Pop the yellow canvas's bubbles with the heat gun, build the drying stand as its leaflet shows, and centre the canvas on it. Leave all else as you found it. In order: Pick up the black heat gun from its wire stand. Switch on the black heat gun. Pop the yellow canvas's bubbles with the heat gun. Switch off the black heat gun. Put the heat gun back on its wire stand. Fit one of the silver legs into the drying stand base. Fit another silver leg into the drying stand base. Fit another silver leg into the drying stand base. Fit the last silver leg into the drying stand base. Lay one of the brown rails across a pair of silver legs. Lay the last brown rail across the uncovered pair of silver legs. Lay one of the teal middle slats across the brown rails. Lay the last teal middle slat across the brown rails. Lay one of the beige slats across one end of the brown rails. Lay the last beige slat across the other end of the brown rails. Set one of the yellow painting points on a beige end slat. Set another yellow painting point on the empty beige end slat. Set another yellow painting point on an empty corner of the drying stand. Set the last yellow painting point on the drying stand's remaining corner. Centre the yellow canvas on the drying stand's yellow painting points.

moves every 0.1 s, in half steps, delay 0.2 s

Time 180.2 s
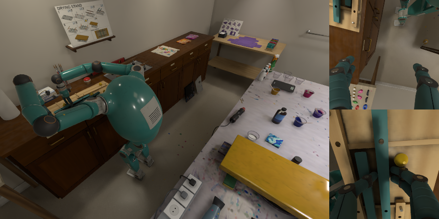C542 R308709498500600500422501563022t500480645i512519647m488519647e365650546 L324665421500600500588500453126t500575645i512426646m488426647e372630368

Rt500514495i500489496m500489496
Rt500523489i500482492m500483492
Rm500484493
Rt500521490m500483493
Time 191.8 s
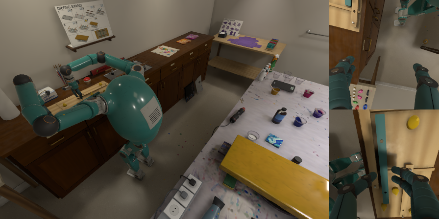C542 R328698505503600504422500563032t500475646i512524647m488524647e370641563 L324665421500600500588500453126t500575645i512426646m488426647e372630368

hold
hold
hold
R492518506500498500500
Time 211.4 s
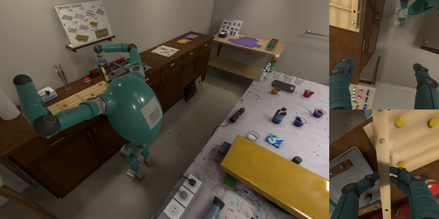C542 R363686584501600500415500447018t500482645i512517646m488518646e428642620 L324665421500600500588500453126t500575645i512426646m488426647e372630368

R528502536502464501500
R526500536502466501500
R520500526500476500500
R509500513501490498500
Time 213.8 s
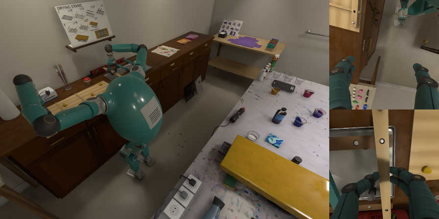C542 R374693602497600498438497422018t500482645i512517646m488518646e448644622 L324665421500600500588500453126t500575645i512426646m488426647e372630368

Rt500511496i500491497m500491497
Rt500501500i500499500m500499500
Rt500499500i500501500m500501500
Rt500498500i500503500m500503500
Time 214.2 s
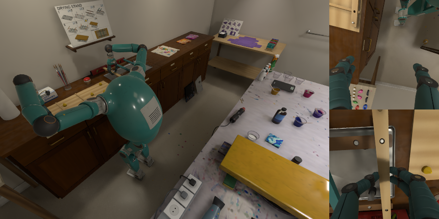C542 R374693602497600498438497422019t500482645i512518647m488518646e448644622 L324665421500600500588500453126t500575645i512426646m488426647e372630368

Rt500497500i500504500m500504500
Rt500497500i500504500m500504500
Rt500497500m500502500
Rm500501500
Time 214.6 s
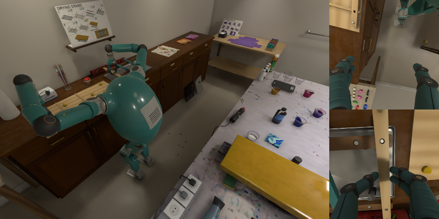C542 R374693602497600498438497422026t500479646i512521647m488521646e448644622 L324665421500600500588500453126t500575645i512426646m488426647e372630368

Rt500498500m500501500
hold
hold
hold
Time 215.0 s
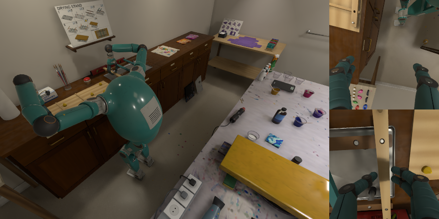C542 R374693602497600498438497422031t500476646i512523647m488523646e448644622 L324665421500600500588500453126t500575645i512426646m488426647e372630368

R500484500
R499454498
R491442479500492500500
R477450444500480500500e453486496
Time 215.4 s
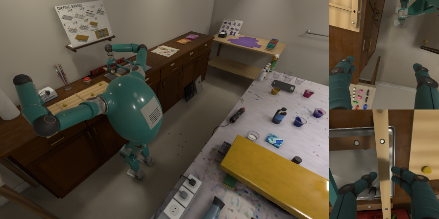C542 R374690602497600498438497422031t500475646i512523647m488524647e447643622 L324665421500600500588500453126t500575645i512426646m488426647e372630368

R467468421502472501500e436486493
R463486414502466501500
R464498416501464498500
R466502419501464498500
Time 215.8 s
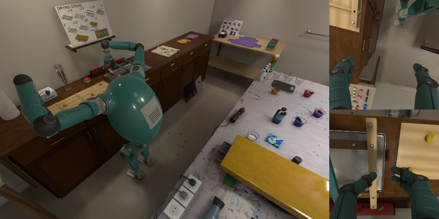C542 R368681587497600499454497411031t500475646i512523647m488524646e435641621 L324665421500600500588500453126t500575645i512426646m488426647e372630368

R466502419500464500500
R466502419500464500500
R465502420500464500500e425496470
R465500420500464500500
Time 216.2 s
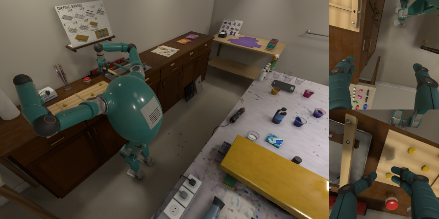C542 R360681569498600499480499402031t500475646i512523647m488524646e417642616 L324665421500600500588500453126t500575645i512426646m488426647e372630368

R466500419500464500500
R466502419500464500500
R466502419500464500500
R466502419500464500500
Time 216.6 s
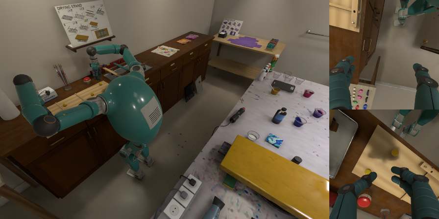C542 R353681551499600499508499400031t500475646i512523647m488524646e400641607 L324665421500600500588500453126t500575645i512426646m488426647e372630368

R465502420500464500500e439496442
R467502421500464500500e444496440
R468500419500464500500e446498436
R466500419499464502500e448500430
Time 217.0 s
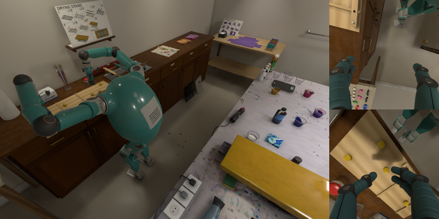C542 R345682533500600500535500406031t500475646i512523647m488524647e386641594 L324665421500600500588500453126t500575645i512426646m488426647e372630368

R466502419499464502500e454500430
R466502419500464500500e458498425
R466502419500464500500e463496422
R466504419500464500500
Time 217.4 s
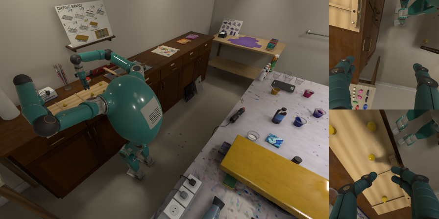C542 R339682517500600500557500418031t500475646i512523647m488524646e375640578 L324665421500600500588500453126t500575645i512426646m488426647e372630368

R468520423499468502500
R474554435500478500500
R480570451500488500500
R486568467
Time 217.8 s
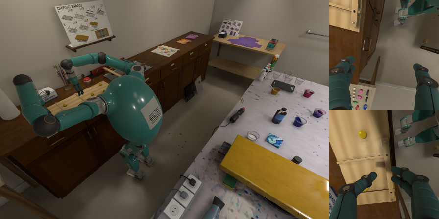C542 R331688498501600501576500436031t500475646i512523647m488524647e368644561 L324665421500600500588500453126t500575645i512426646m488426647e372630368

R492550481
R498522493499500502500
hold
R500500500
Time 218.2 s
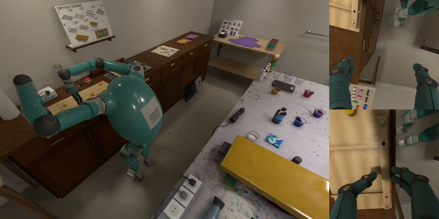C542 R329698493501600501578500437031t500475646i512523647m488524646e366650557 L324665421500600500588500453126t500575645i512426646m488426647e372630368

hold
hold
hold
R502518501498500501500
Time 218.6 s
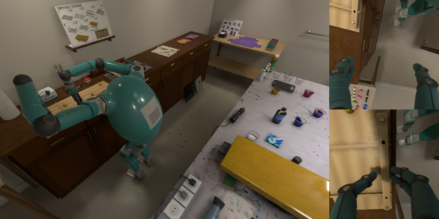C542 R329698493500600501578500437031t500475646i512523647m488524647e366650557 L324665421500600500588500453126t500575645i512426646m488426647e372630368

R504536501e501516513
R502538501498500501500e500514508
R501530498
R502526501
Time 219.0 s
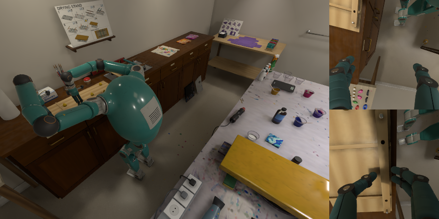C542 R329704493499600499578500437031t500475646i512523647m488524647e366652559 L324665421500600500588500453126t500575645i512426646m488426647e372630368

R502522501
R500512500
hold
hold
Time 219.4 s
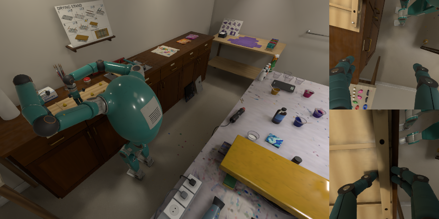C542 R330709493499600499578500437031t500475646i512523647m488524646e366655560 L324665421500600500588500453126t500575645i512426646m488426647e372630368

R500500500t500504500i500495500m500496500
Rt500505500i500494500m500495500
Rt500505500i500494500
Rt500505500i500494500m500495500
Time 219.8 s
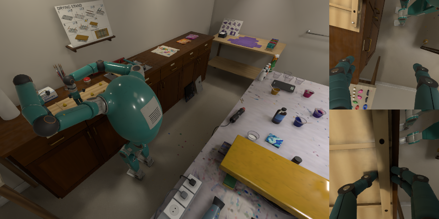C542 R330709493499600499578500437028t500477646i512521647m488522647e366655560 L324665421500600500588500453126t500575645i512426646m488426647e372630368

Rt500501500i500499500m500495500
Rt500505498i500495498m500497499
Rt500515494i500488495m500491496
Rt500523490i500482493m500485494
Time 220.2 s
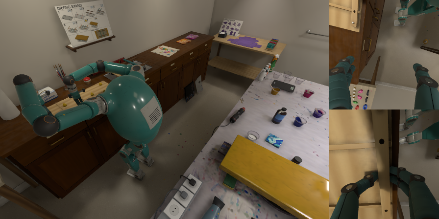C542 R330709493499600499578500437021t500480646i512518647m488518647e366655560 L324665421500600500588500453126t500575645i512426646m488426647e372630368

Rt500522490m500484494
Rt500522490i500482493
hold
Rt500521491
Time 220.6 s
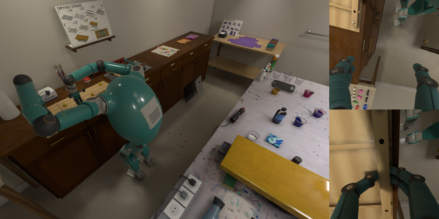C542 R330709493499600499578500437018t500482645i512517647m488518646e366655560 L324665421500600500588500453126t500575645i512426646m488426647e372630368

hold
hold
R500496500
R500470500
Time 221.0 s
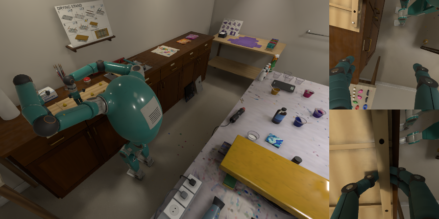C542 R330709493499600499578500437018t500482645i512517647m488518646e366655560 L324665421500600500588500453126t500575645i512426646m488426647e372630368

R498438499
R498420499
R501414502
R511418520500504500500
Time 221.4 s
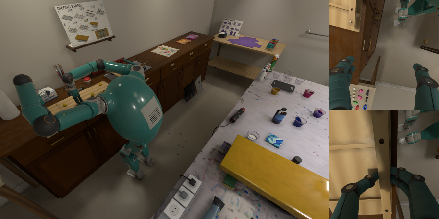C542 R329700493499600499578500437018t500482645i512517647m488518646e367649559 L324665421500600500588500453126t500575645i512426646m488426647e372630368

R523430539500508500500e516458533
R538456566500514500500e524470564
R550480586500520500500
R556496595501522498500
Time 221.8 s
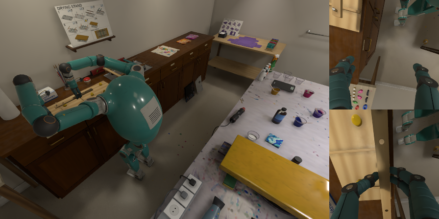C542 R334683501498600499574500432018t500482645i512517647m488518646e371641567 L324665421500600500588500453126t500575645i512426646m488426647e372630368

R556502595501524498500e547502595
R556504595501524498500e564482595
R556504595501524498500e573480592
R556500593501524498500e574490581
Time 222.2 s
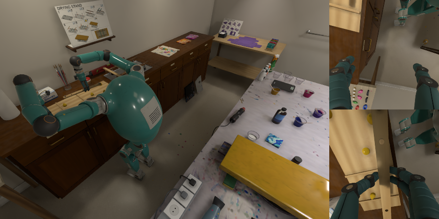C542 R346683522498600499561500421018t500482645i512517647m488518646e382640588 L324665421500600500588500453126t500575645i512426646m488426647e372630368

R556504593501524498500
R554502595501524498500
R556502595501524498500
R556502593501524498500
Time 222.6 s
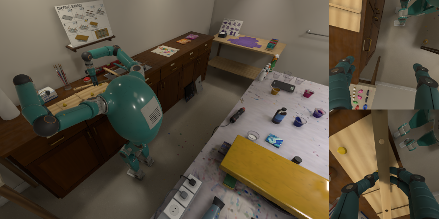C542 R359683543498600499545500411018t500482645i512517647m488518646e399639606 L324665421500600500588500453126t500575645i512426646m488426647e372630368

R556502593501524498500e605500550
R554502593501524498500e607498541
R554502593501524498500e611502533
R556502593501524498500e614502524
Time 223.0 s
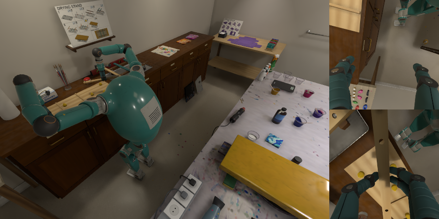C542 R369683562499600499530499405018t500482645i512517647m488518646e423640618 L324665421500600500588500453126t500575645i512426646m488426647e372630368

R556502593502524499500e614498514
R554502593502524499500e611492502
R554502595501524498500e607496495
R554502595500524500500
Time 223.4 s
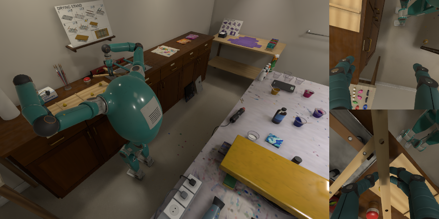C542 R382684583499600500512500401018t500482645i512517647m488518646e448639621 L324665421500600500588500453126t500575645i512426646m488426647e372630368

R556502593502524501500
R556500593502524499500
R554500593501524498500
R554502593501524498500
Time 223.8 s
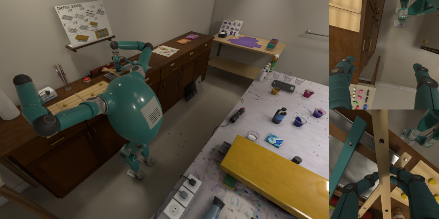C542 R394684604499600500493499400018t500482645i512517647m488518646e469638617 L324665421500600500588500453126t500575645i512426646m488426647e372630368

R554502595502524501500
R554502595502524501500
R554502593501524498500
R556502593501524498500
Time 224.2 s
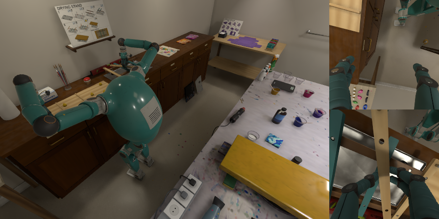C542 R407685627499600499473499404018t500482645i512517647m488518646e480636611 L324665421500600500588500453126t500575645i512426646m488426647e372630368

R556502593502524501500
R554502593502524501500
R554502595502524499500
R554502595502524499500
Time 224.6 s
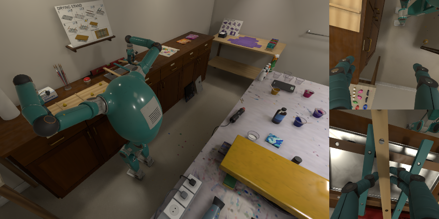C542 R420685648499600499456499410018t500482645i512517647m488518646e483635609 L324665421500600500588500453126t500575645i512426646m488426647e372630368

R553502590501524498500
R546500578501520498500
R536500561502516501500
R518500534
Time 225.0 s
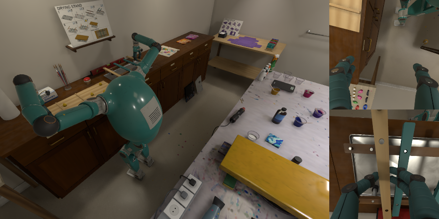C542 R431686668500600499441499420018t500482645i512517647m488518646e479636612 L324665421500600500588500453126t500575645i512426646m488426647e372630368

R504500509502502499500
R498500499
hold
hold
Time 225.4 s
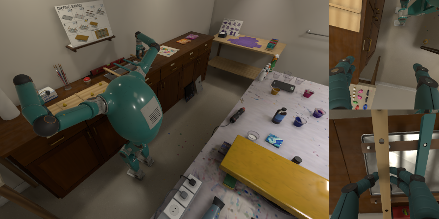C542 R433686672500600500438500422018t500482645i512517647m488518646e478637613 L324665421500600500588500453126t500575645i512426646m488426647e372630368

hold
hold
R509506521501502504500
R516512540500502506500
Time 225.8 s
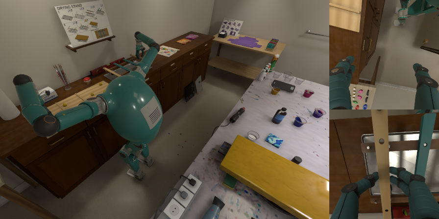C542 R433686672500600500438500422018t500482645i512517647m488518646e478637613 L324665421500600500588500453126t500575645i512426646m488426647e372630368

R518518540499502504500
R513518530499502504500
R506514516501500502500
R503512505t500520492i500483494
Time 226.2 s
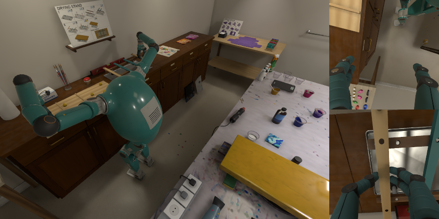C542 R436689679497600500437498423018t500482645i512517647m488518646e475639615 L324665421500600500588500453126t500575645i512426646m488426647e372630368

R502512501
R500512500
R500512500
R500512500t500519492
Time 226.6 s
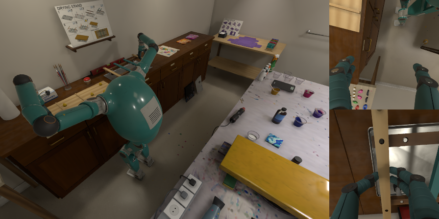C542 R437692680497600501437498423018t500482645i512517647m488518646e475639615 L324665421500600500588500453126t500575645i512426646m488426647e372630368

Ri500484494m500485494
Rt500518492
hold
hold
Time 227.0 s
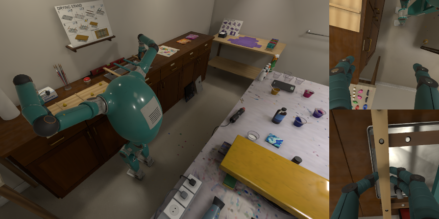C542 R437694680497600501437498423018t500482645i512517647m488518646e475639615 L324665421500600500588500453126t500575645i512426646m488426647e372630368

R500500500t500509497i500492498m500492498
Rt500501500i500499500m500500501
Rt500499500i500501500m500501500
Rt500498500i500503500m500502500
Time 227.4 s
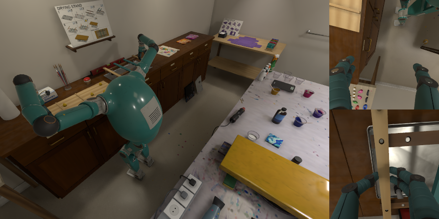C542 R437694680497600501437498423019t500482645i512518647m488518647e475639615 L324665421500600500588500453126t500575645i512426646m488426647e372630368

Rt500497499i500504499m500503499
Rt500494499i500506499m500506499
Rt500495500m500505500
Ri500503500
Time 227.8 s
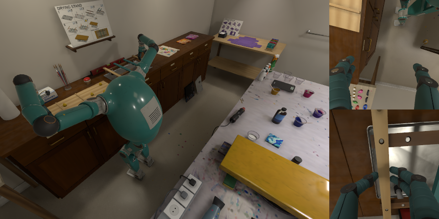C542 R437694680496600501437498423026t500478645i512521647m488521646e475639615 L324665421500600500588500453126t500575645i512426646m488426647e372630368

hold
hold
hold
hold
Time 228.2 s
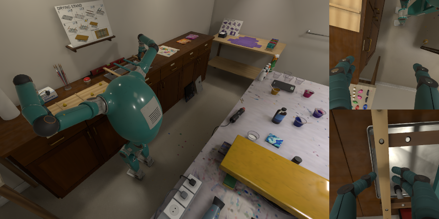C542 R437694680496600501437498423034t500474646i512525646m488525647e475639615 L324665421500600500588500453126t500575645i512426646m488426647e372630368

R500484500
R500456500
R488440484
R469444461
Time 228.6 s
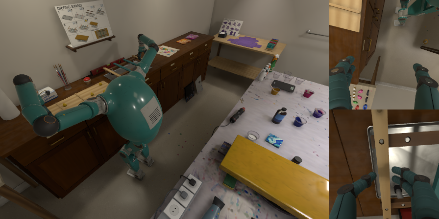C542 R437691680497600501437498423034t500474646i512525646m488525647e475639615 L324665421500600500588500453126t500575645i512426646m488426647e372630368

R452460438
R441480425e519496491
R437494419
R435500417
